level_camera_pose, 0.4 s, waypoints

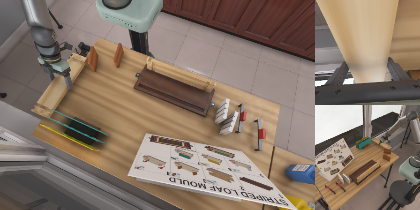R -441 654 341, -16 91 -38, 92 0 -39, 83. Base. Camera 701, 1 94 33, 100 -1 0
R390664335484591462592500461083 B500500500

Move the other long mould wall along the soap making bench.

R390669335484591462592500461073 B500501500
